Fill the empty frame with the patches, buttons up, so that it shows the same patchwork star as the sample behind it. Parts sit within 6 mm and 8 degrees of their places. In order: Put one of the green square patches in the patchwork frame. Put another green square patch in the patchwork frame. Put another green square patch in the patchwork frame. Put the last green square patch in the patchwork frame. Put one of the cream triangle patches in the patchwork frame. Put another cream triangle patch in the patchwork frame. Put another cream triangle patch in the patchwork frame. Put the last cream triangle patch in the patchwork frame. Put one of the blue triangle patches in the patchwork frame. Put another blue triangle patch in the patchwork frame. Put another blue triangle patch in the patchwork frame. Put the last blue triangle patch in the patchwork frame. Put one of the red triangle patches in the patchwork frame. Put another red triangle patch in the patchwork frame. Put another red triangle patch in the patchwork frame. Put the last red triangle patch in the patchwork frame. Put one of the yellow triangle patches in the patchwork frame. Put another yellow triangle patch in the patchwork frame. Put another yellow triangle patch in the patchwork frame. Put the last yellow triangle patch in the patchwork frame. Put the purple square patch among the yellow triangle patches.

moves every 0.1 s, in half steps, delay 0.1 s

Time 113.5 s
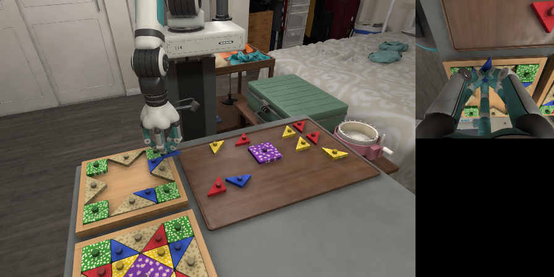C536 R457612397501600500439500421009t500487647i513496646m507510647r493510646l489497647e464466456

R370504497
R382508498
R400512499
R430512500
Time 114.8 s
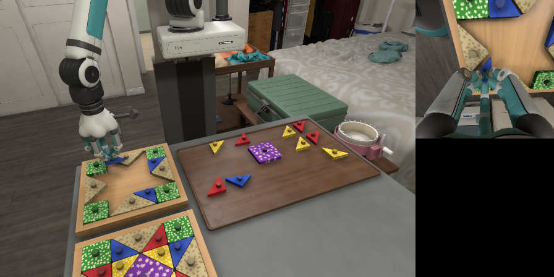C536 R422615396500600500438501422009t500487647i513496646m507510646r493510646l489496647e448473455

hold
hold
hold
R502506502
R502516502
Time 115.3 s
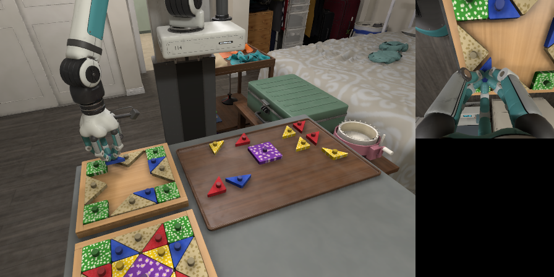C536 R422616396500600500438501422009t500487647i513496646m507510646r493510646l489496647e448474454

R500522502
R500522502i492501496m495494496
R498520506
R496514508t500504498i494501497m496496497r503496498l506502497
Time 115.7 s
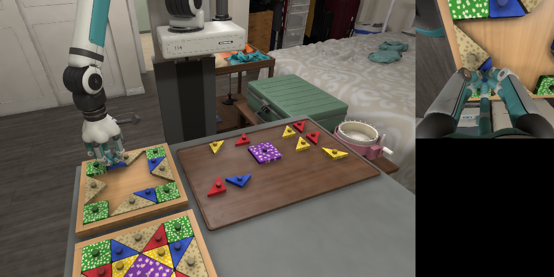C536 R422621396500600500438501422009t500487647i513495646m507510646r493510646l489496647e447477452

R496508508t500501499i498501499m499499499r501499499l502501499
R498504504t500499500i501500500m500501500r500501500l499500500
hold
Rt500499500i501500500m500501500r500501500
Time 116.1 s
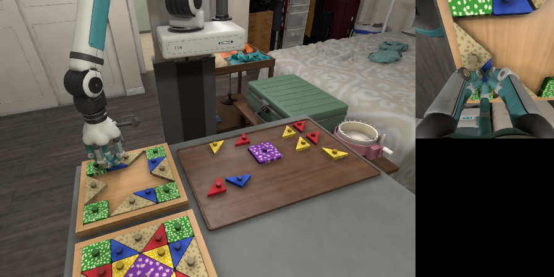C536 R421623397500600500438501422012t500485647i514495647m508511647r492511647l487496647e446478452

Rt500499500i501500500m501501500r499501500l499500500
Rt500497500i503499500m502502500r498502500l497499500
hold
Rm502502500r498502500l497499500
R500496502
R500488502l498499500
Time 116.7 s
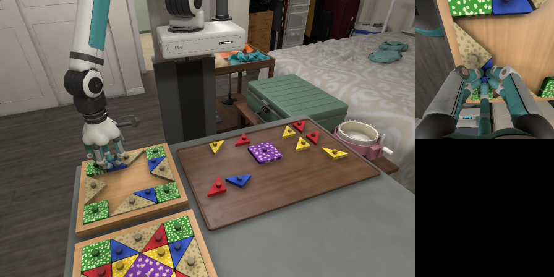C536 R421623397500600500438500422018t500482647i517495647m510514647r490513646l484495647e446477452

R502478502r500501500
R504468502r500501500
R510460500t500499500i501500500m501501500r499501500l499500500
R530464497t500497500i503499500m502503500r498503500l497499500
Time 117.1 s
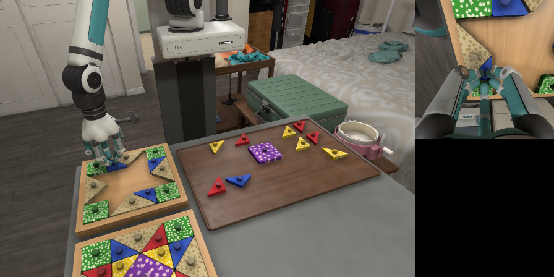C536 R422617397500600500438500422019t500482647i517494647m511514647r490514647l483494647e448473455

R554474492
R585486487
R605494482
R617498480
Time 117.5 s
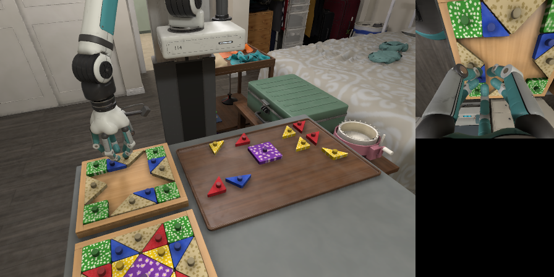C536 R436613395500600500438500422025t500479647i520494647m512517647r488517646l480494647e457470454

R619498480
R619498480
R619498480
R619498480
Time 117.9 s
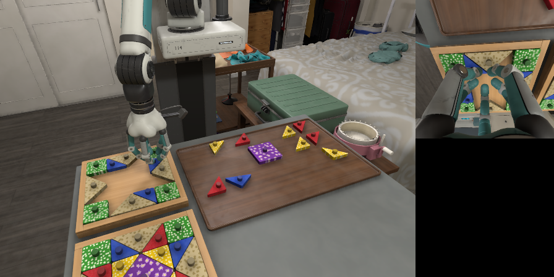C536 R462613390500600500438500422026t500479647i520494647m513517647r488517647l480494647e471470452

R619498480
R619498480
R619498482
R617498480
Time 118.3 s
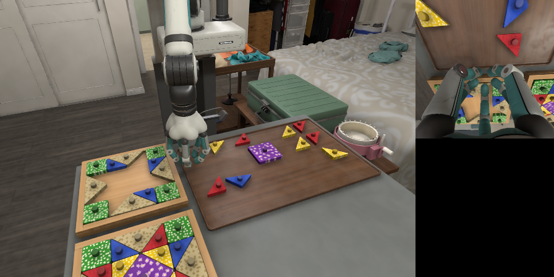C536 R486613386500600500438500422026t500479647i520494647m513517647r488517647l480494647e481471450

R613500480
R599500483
R579498487
R546498494
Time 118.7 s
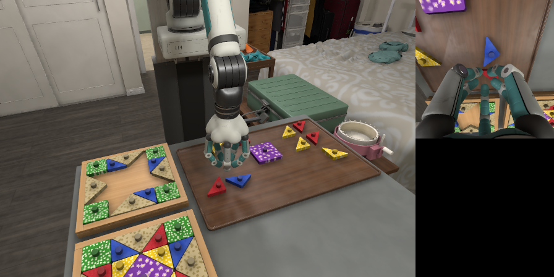C536 R510613381500600500438500422026t500479647i520494647m513517647r488517647l480494647e493476449

R522500497
R506500500
hold
hold
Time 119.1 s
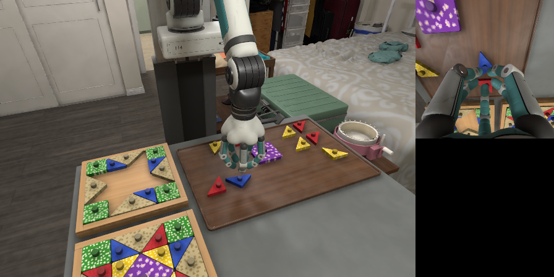C536 R518613380500600500438500422026t500479647i520494647m513517647r488517647l480494647e497477448

hold
hold
R494498500
hold
hold
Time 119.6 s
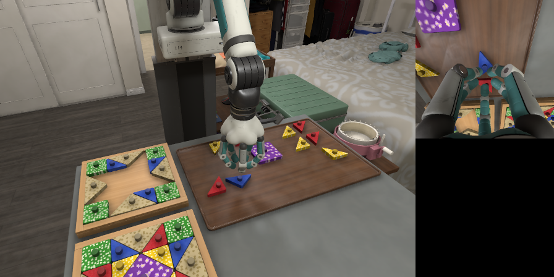C536 R517613380500600500438500422026t500479647i520494647m513517647r488517647l480494647e496477448

hold
R496512502
R496528502
R496540500
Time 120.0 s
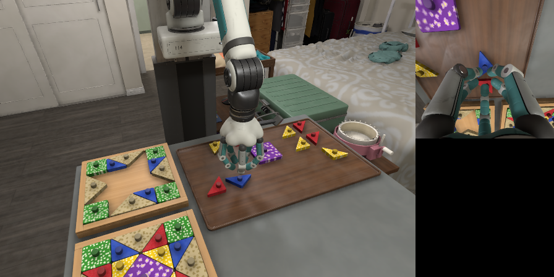C536 R517617380500600500438500422026t500479647i520494647m513517647r488517647l480494647e497479447

R498542500
R498536502
R498526502t500503500i498501500m498498500r501499500l502501500
R498514502t500506500i495502500m497496500r503496500l505502500
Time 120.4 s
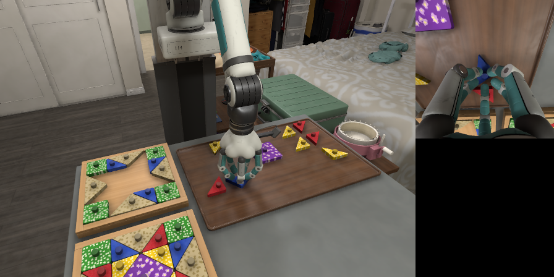C536 R517625380500600500438500422025t500480647i520494647m512517647r488517647l480494647e498485444

R498506502m497495500l505502500
Rt500506500i495502500m496495500r503496500l506502500
R498498500t500506500i494501500m496495500r503496500l506502500
Rt500506500i494501500m496495500r503496500l506502500
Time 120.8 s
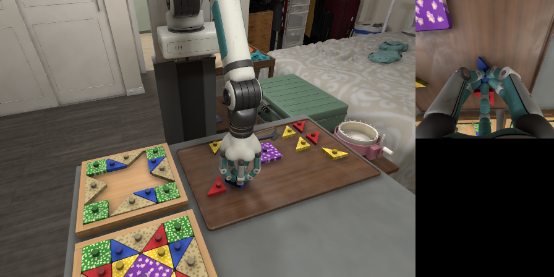C536 R517626380500600500438500422013t500487647i515496647m509512648r491513647l486496647e498485444

Rt500500499i498500499m499499499r503495500l506502499
Rt500502498i497501498m498497498r501498499l503501498
Rt500507496i492502495m495492495r503495496l507502495
R498498502t500508497l507502496
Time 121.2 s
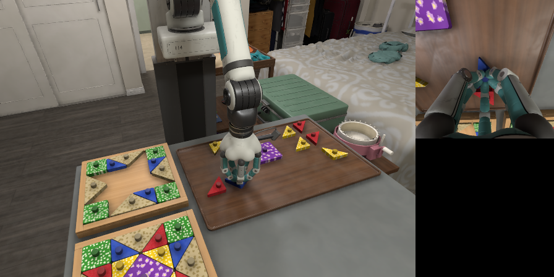C536 R517626380500600500438500422011t500487647i514496647m508512648r492511647l488496648e498485444

R498484502r503496497
R498468502
R496452500500498500500i493502497
R488444500500494500500r503495497
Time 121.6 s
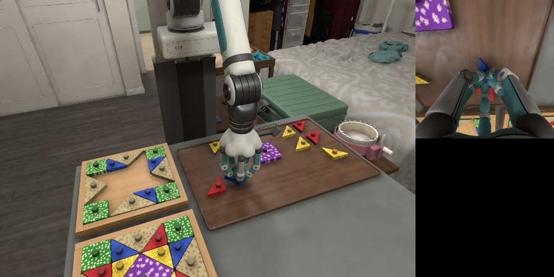C536 R517620380500600500438500421010t500488648i513496647m508511648r492511647l488497647e497481446

R468450497500486500500
R446462494500478500500
R418480489500474500500
R396494486500472500500
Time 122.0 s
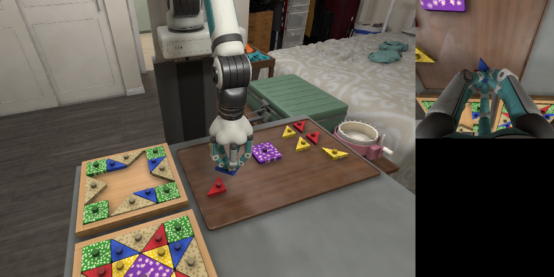C536 R505612378500600500451500413010t500488647i513496647m508511648r492511647l488497647e490476448

R384498486500470500500
R382498486500470500500i492502496r504495497l508502496
R382498486500470502500t500507496i491502495m495492495r505494496l509502495
R382498484500470502500i490503495m494491495r505493496
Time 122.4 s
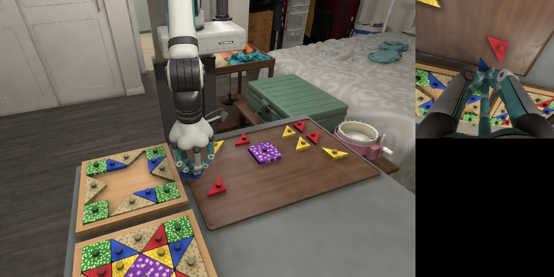C536 R483612375501600500469500405009t500488647i513496647m508511648r492511647l489497647e481476447

R382498484500470500500
R382498486500470500500
R384500486498470502500
R384500484498470502500
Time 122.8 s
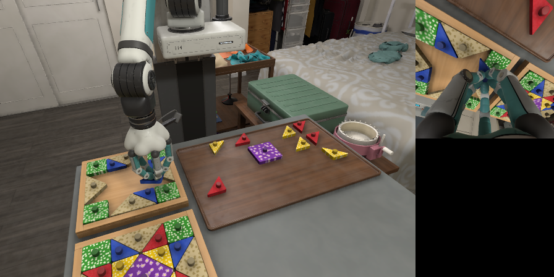C536 R454612371500600500494500400009t500488647i513496647m507511648r493511647l489497647e465479445

R384502486500470500500
R388504486500470500500
R402510489500472502500
R424512491500474502500
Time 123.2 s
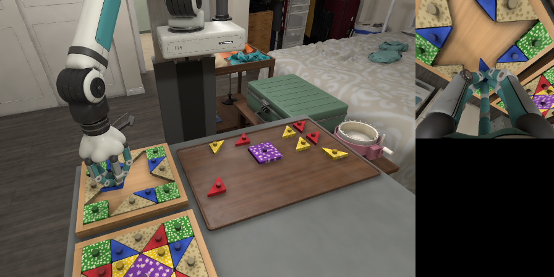C536 R430613367501600500516500401009t500488647i513496647m507511648r493510647l489497647e453486443

R452510494498480502500
R478506497498488502500
R494502500
hold
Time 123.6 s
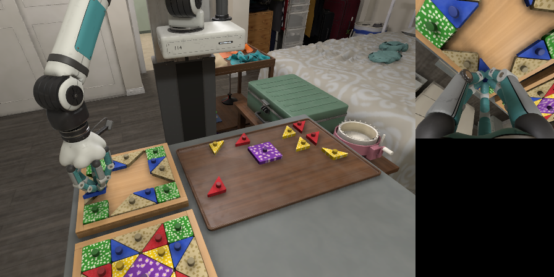C536 R423615366500600500527500404009t500488647i513496647m507511648r493510647l489497647e450490443

R500498502500500500500
hold
hold
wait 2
R504498504
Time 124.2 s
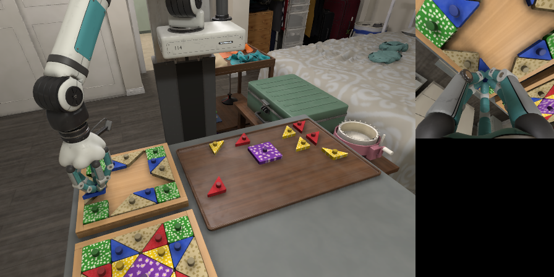C536 R423616366500600500527500404009t500488647i513496647m507511648r493510647l489497647e450490442

hold
R504496502
hold
hold
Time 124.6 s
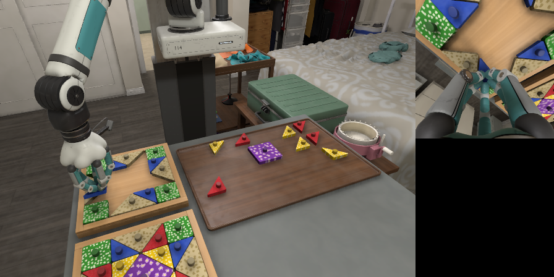C536 R424615366500600500527500404009t500488647i513496647m507511648r493510647l489497647e450489443

hold
R500508502
R500516502
R500522502
R500522500
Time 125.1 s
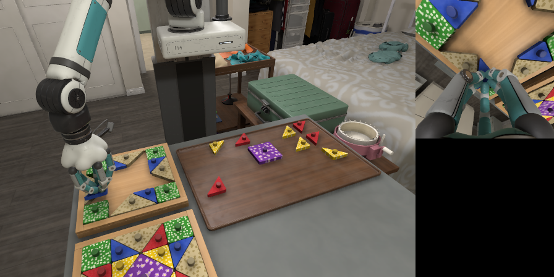C536 R424618366500600500527500404009t500488647i513496647m507511648r493510647l489497647e450492442

R498520500
R494512496t500505498i492501496m496493496r504495497l507501497
R494506498t500502499i497501499m499498499r501498499l502500499
R498504500t500499500i501500500m500501500r500501500l499500500
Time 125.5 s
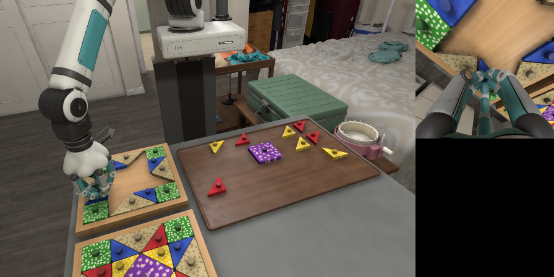C536 R423622365500600500527500404009t500488648i513496647m507511648r492511647l489497647e449495440

Rr500501500
Rm500501500r499501500
Rt500499500i501500500m501501500l499500500
Rt500497500i503499500m502503500r498503500l497499500
Rt500494499i506498499m504505499r497504500l494498499
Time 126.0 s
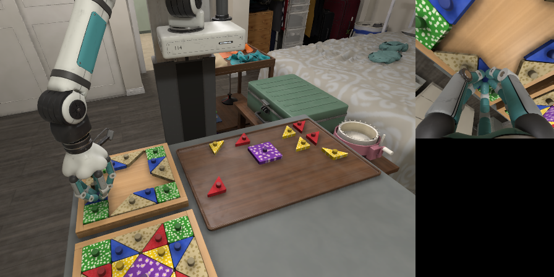C536 R423623365500600500527500404014t500486648i515496648m509513648r491512647l487496647e449495440

Rt500495499i504499499m503503499l495498499
Rt500498499i501499499m501501499r499501499l497499499
R500496502i499500500r500500499
R500488502r500499500
